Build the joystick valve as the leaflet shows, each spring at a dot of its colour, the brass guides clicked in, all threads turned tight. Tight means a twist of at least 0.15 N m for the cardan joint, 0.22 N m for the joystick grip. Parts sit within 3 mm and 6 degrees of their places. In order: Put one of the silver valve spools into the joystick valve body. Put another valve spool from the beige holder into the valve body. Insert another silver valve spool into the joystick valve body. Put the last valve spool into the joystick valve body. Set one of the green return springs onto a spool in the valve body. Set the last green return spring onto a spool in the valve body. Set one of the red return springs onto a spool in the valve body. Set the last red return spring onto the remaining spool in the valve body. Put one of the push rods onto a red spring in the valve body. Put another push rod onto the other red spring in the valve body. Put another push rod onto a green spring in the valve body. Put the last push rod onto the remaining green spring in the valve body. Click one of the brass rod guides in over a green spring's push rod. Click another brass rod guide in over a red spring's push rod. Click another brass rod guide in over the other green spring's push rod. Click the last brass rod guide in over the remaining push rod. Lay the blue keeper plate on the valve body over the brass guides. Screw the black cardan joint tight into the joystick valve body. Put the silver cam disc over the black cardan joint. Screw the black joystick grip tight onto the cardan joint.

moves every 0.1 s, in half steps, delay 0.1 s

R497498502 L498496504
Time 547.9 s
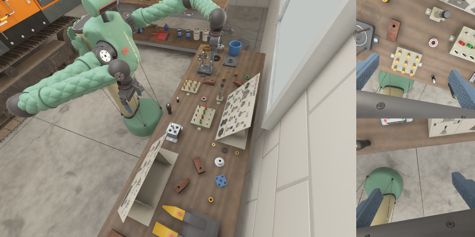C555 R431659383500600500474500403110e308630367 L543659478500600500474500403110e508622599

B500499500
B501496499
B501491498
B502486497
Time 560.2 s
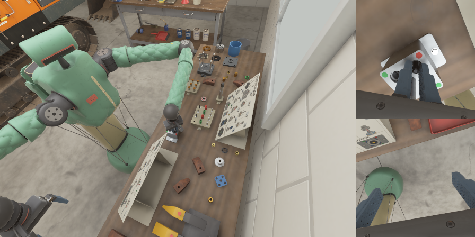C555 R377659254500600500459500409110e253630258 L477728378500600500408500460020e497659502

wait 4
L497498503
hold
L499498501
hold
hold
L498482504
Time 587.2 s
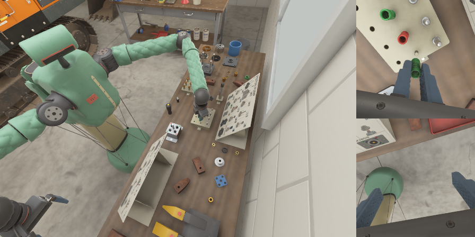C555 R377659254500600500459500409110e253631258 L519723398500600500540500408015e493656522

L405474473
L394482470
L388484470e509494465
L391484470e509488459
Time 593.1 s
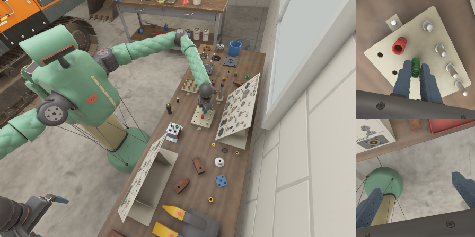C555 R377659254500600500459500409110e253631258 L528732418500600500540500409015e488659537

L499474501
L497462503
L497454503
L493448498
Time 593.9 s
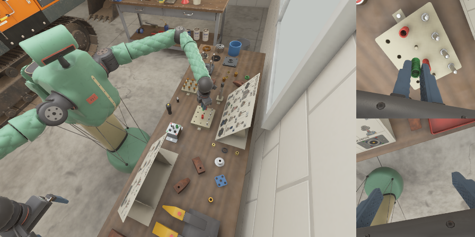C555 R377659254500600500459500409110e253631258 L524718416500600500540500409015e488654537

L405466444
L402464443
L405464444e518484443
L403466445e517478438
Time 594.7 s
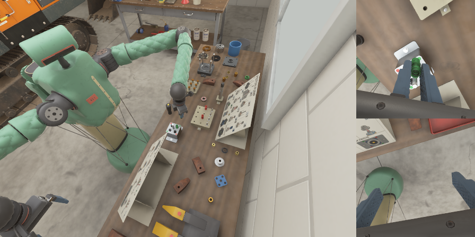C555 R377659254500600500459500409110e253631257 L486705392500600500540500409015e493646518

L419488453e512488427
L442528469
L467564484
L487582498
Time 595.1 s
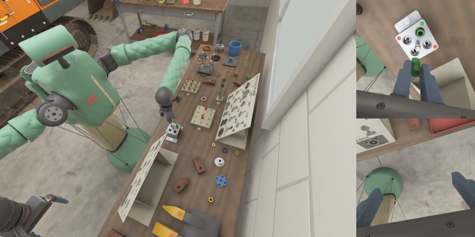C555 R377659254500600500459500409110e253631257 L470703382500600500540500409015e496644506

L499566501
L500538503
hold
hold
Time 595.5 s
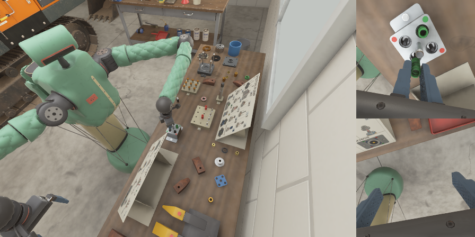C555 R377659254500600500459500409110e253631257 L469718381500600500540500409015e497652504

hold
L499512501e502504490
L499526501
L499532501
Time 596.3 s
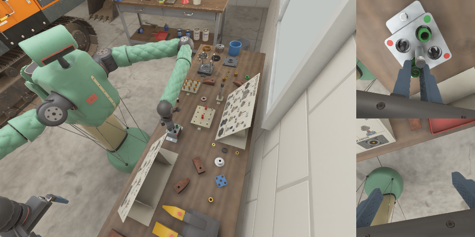C555 R377659254500600500459500409110e253631257 L469725381500600500540500409015e497655503

L499500501
hold
hold
hold
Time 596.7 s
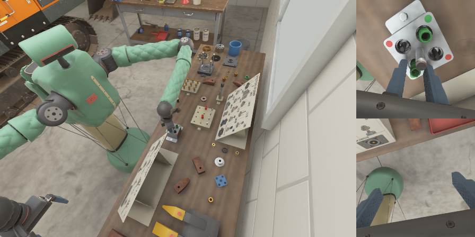C555 R377659254500600500459500409110e253631257 L468726381500600500540500409027e497656503

hold
L498476504
L501454504
L510434507499506499500
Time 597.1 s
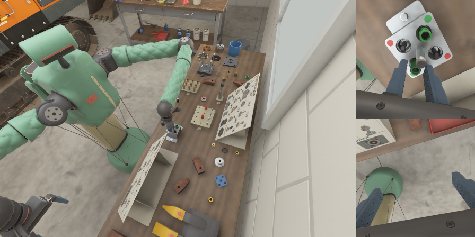C555 R377659254500600500459500409110e253631257 L469724381500600500540500409027e497655503

L522432515500512500500e497468514
L546450526500522500500e494476529
L568476536500532500503
L579500542500536500500
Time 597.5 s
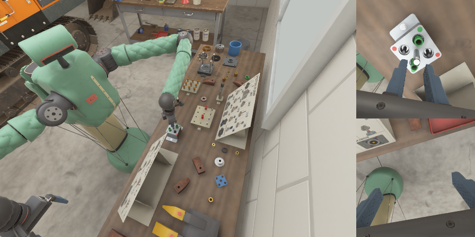C555 R377659254500600500459500409110e253630258 L475713384500600500530500404027e496649508

L580506540500538500500
L582510542500540500500
L580510540500538500500e493508531
Re509502495 L582510542500538500500
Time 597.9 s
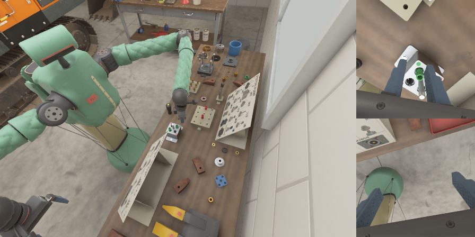C555 R377659254500600500459500409110e253631257 L492715392500600500503500400030e494651518

L582510542499540499500
L582508542499540499500
L584512545501540499500
L579510542501538499500
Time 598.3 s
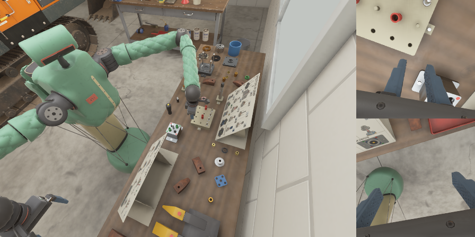C555 R377659254500600500459500409110e253631258 L507717399500600499478499402030e492653525

L576512539500536500500
L558520531499528499500
L536528521499518499500
L515522511
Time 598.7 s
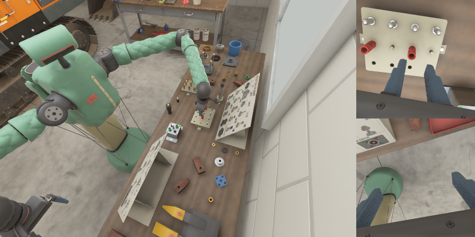C555 R377659254500600500459500409110e253631258 L523721407500600500454499411030e491656529

hold
hold
hold
L500510503500502500500
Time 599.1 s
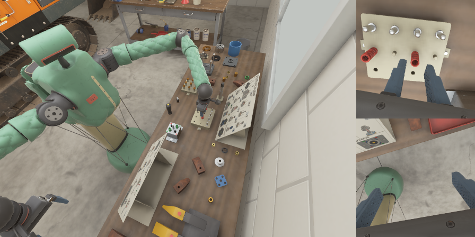C555 R377659254500600500459500409110e253631258 L524723408500600499452499412030e491657530

L501524504
L500534506500500500500e505512485
L498530504
L497524503
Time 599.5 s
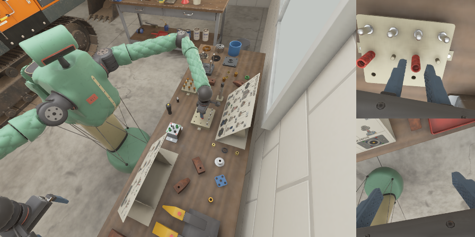C555 R377659254500600500459500409110e253631258 L525728408500600500452500412030e491659530

L499516501
L499508501
hold
hold
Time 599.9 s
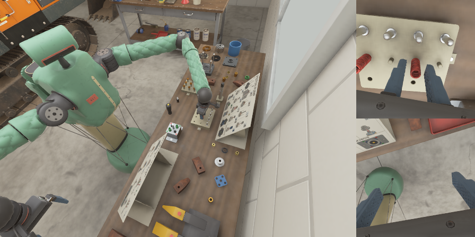C555 R377659254500600500459500409110e253631258 L524732408500600500452500412030e491660529

L500496503500500500480
hold
hold
hold
hold
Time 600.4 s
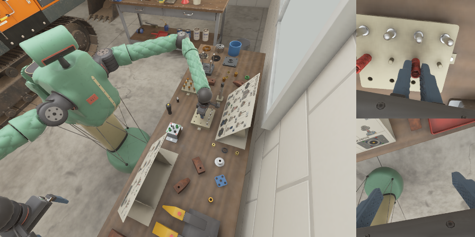C555 R377659254500600500459500409110e253631258 L525732408500600500452500412015e491660529

hold
L499492501
L499480501
L499466501
L498458504
L492454500500502500500
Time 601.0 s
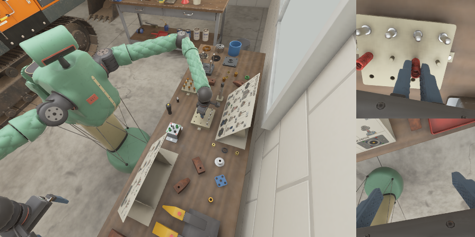C555 R377659254500600500459500409110e253631258 L525728408500600500452500412015e491659529

L482448492500506500500
L461452479500516500500e507478478
L436464463500526500500e510480466
L417476451500532500500
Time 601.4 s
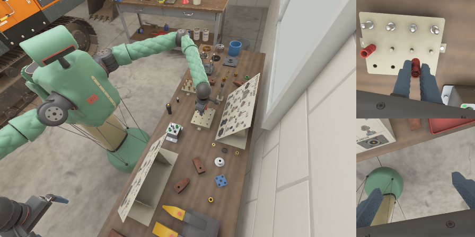C555 R377659254500600500459500409110e253631258 L522720406500600500449500414015e491655529

L413480447500534500500
L410482447500534500500
L413482450500534500500e514490444
L412482448500534500500
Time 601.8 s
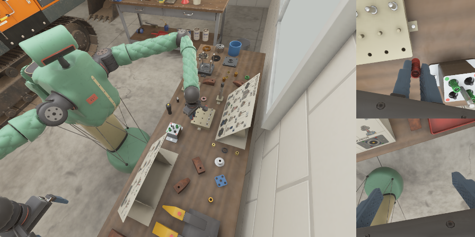C555 R377659254500600500459500409110e253631258 L504715395501600500429500429015e493653521

L412480448499534501500
L413488449500534503500
L419494453501532501500
L439510463500524500500e509508445
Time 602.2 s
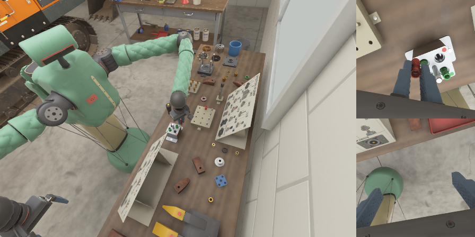C555 R377659254500600500459500409110e253631258 L486712384500600500414500449015e496651510

L461530479500516500500e506514459
L483532494e504516478
L494518500499502501500
hold
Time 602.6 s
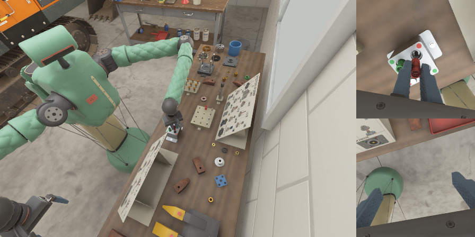C555 R377659254500600501459500409110e253631258 L477717378500600501408500460015e497653502

L498498504
hold
L499500501
L501504499
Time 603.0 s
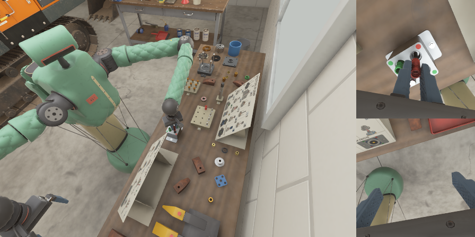C555 R377659254500600500459500409110e253631258 L477718378500600500408500460015e497653502

L501510499
L500520500
L497526503499500499500
L498528504
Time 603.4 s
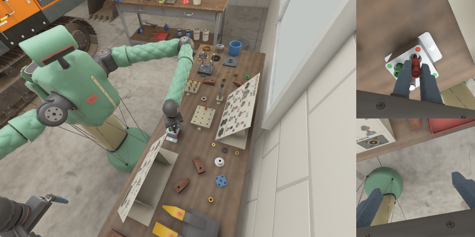C555 R377659254500600500459500409110e253631258 L477720377499600500408500460015e497654502

L500524503
L500518503
L499510501500500500512
hold
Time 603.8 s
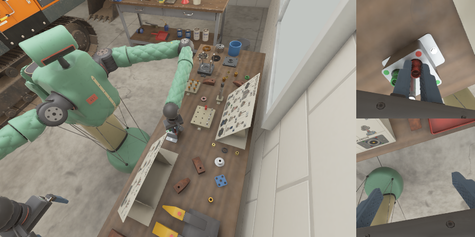C555 R377659254500600500459500409110e253631258 L477725377500600500408500460015e497658502

hold
hold
hold
hold
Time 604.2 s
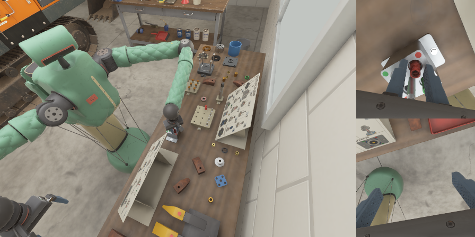C555 R377659254500600500459500409110e253631258 L477726377500600500408500460027e497658501

hold
L500478503
L501454504
L507434510e498466504
L519428523
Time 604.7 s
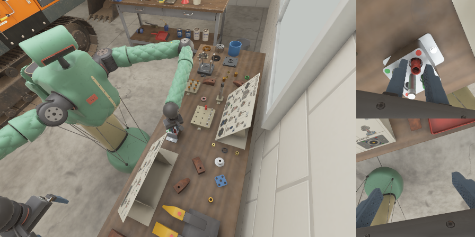C555 R377659254500600500459500409110e253631258 L477723377500600500408500460027e497656502

L543446544
L567472564500500500503
L582492577e487504569
L584502580e486508567
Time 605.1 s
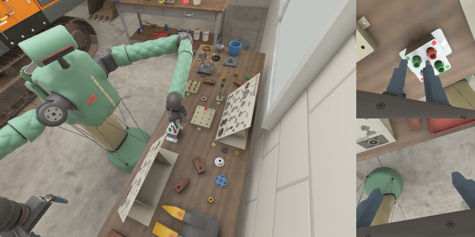C555 R377659254500600500459500409110e253631258 L485712385500600500408500460029e495651511

L584506580e485510563
L582506577e483510562
L581504580e482506557
L580504578
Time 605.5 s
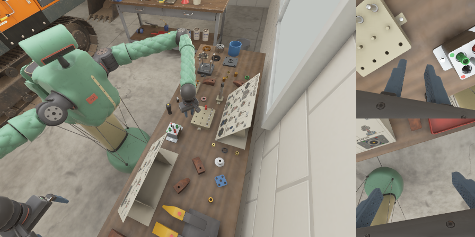C555 R377659254500600500459500409110e253631258 L503713401500600500408500460030e491652527

L584504580
L584508580
L579512577e486510535
L572518570e489510526
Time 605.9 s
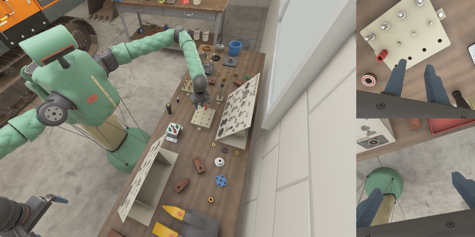C555 R377659254500600500459500409110e253631258 L520715417500600500408500460030e487654539

L553534552e495516513
L527544527e501522499
L508534512e505516490
L503512506
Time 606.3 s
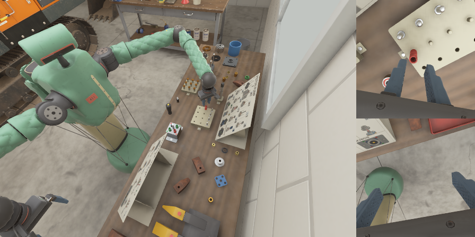C555 R377659254500600500459500409110e253630258 L531722427500600500408500460030e485657544

hold
hold
L499510501
L499522501
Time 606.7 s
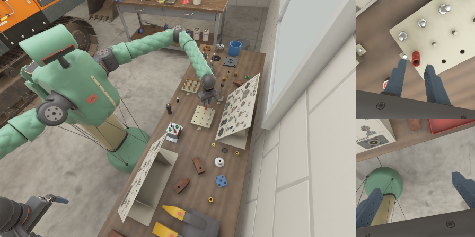C555 R377659254500600501459500409110e253631258 L532723428500600500408500460030e485657545

L499532501
L500530503
L498526504
L498516504
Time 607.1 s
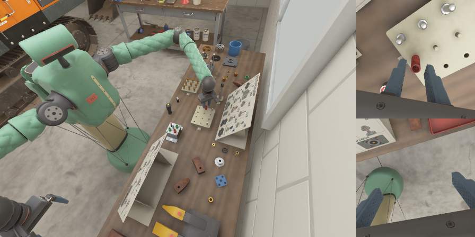C555 R377659254500600500459500409110e253631258 L532729427500600500408500460030e485660544

L497508503
hold
hold
L500498503500498500480
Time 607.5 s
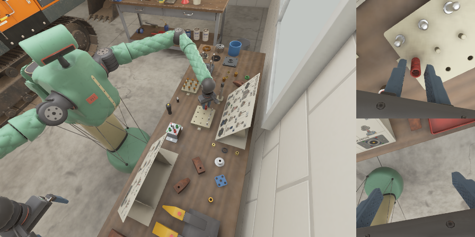C555 R377659254500600500459500409110e253631258 L532732427500600500408500460030e485661544

hold
L500498503500500500500
hold
L499496501
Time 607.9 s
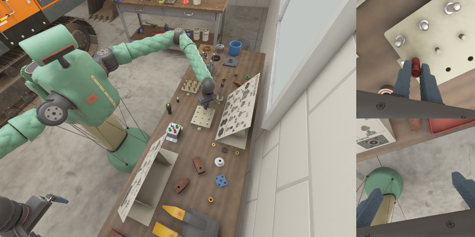C555 R377659254500600500459500409110e253631258 L532732427500600500409500460015e485661544

L499486501
L499472501
L500460503
L497454503e503478492
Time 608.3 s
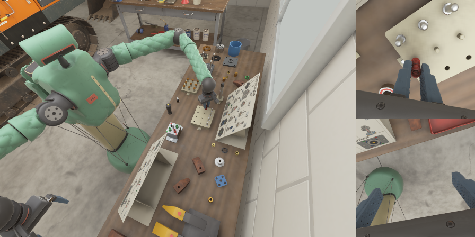C555 R377659254500600500459500409110e253631258 L532730427500600500408500460015e485660544

L487450495e505480490
L472450485e506484486
L446464468e509486478
Re513508493 L424482456
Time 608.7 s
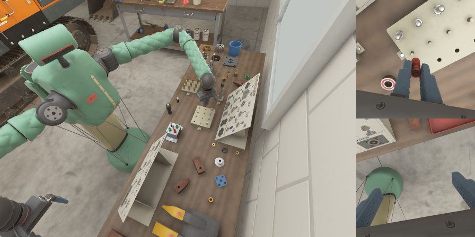C555 R377659254500600500459500409110e253630258 L529720426500600500408500460015e485656544

L413488447
L409486445
L407494446
L409490445
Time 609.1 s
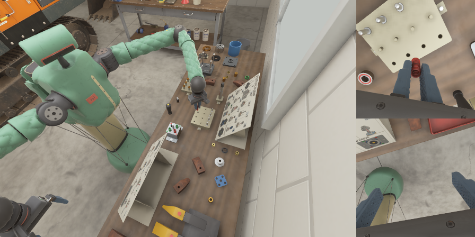C555 R377659254500600501459500409110e253630258 L513717415501600500408501460015e487654539

L410490444
L409490445
L406490445e521496434
L410490447e520492436
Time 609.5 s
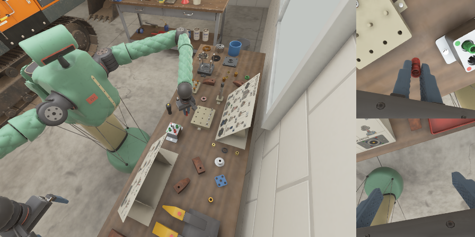C555 R377659254500600500459500409110e253630258 L494716403501600500408501460015e491654529

L412490448e519492429
L417494451e517498430
L439504463
L463520480
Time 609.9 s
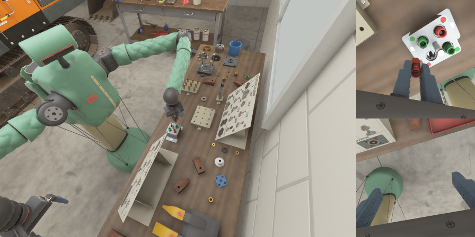C555 R377659254500600500459500409110e253630258 L479715393501600500408501460015e494651517

L483518494
hold
hold
hold
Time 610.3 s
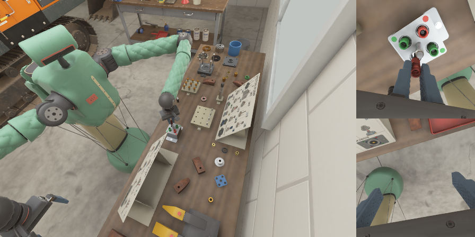C555 R377659254500600500459500409110e253630258 L472718389500600500408500460015e495653513

L499512501
L500526503
L500536503
L498532504
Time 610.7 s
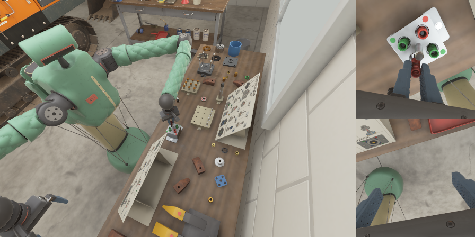C555 R377659254500600500459500409110e253630258 L472719389500600500408500460015e495655513

L498524504
L500514503500500500512
L499506501
hold
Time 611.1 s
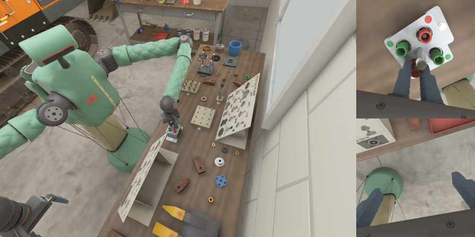C555 R377659254500600500459500409110e253630258 L472726389500600500408500460015e495658513

hold
hold
hold
L498476504
L501454504499500499497e500476500
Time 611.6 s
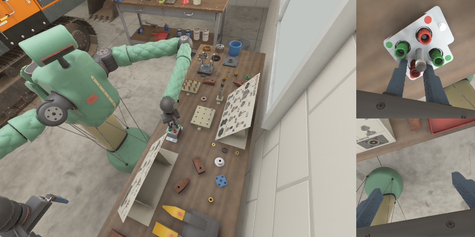C555 R377659254500600500459500409110e253630258 L472726389500600501408500460027e495658512

L511434503e499466499
L525432504500500500500e499470501
L555450507e498482510
L585476509e498498513
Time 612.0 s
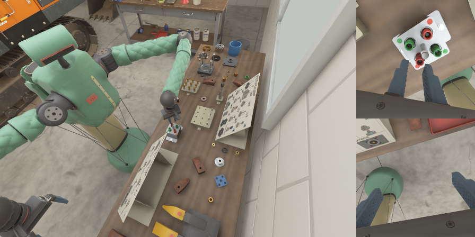C555 R377659254500600500459500409110e253630258 L475714389500600500408500460024e495652514

L603498512e498506510
L608508512e500512506
L610510510e501514499
L608510512e502510496
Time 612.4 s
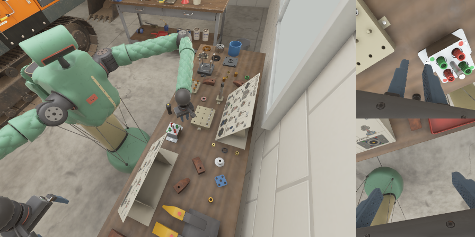C555 R377659254500600501459500409110e253631258 L497714391500600500408500460024e494652517

L608512512e503512489
L606512512e505514482
L604516510e505514482
L593528510e505518479
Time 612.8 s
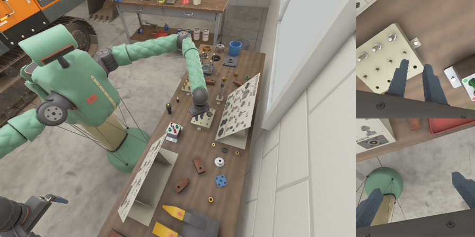C555 R377659254500600500459500409110e253630258 L517716393500600500408500460024e494654517

L566540507
L537544504
L511532503
hold
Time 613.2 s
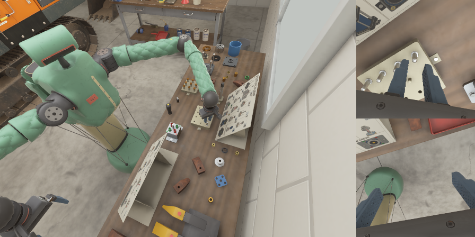C555 R377659254500600500459500409110e253631258 L531724394500600500408500460024e495657515

L497498503
hold
L500500503
L500510503
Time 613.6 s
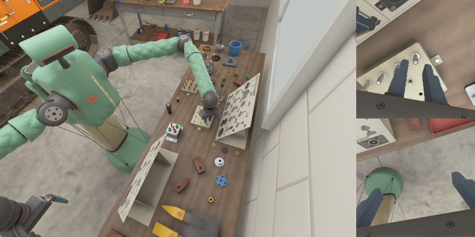C555 R377659254500600500459500409110e253631258 L531726394500600500408500460024e495658515

L499522501
L497528503
L497526503
L498522504
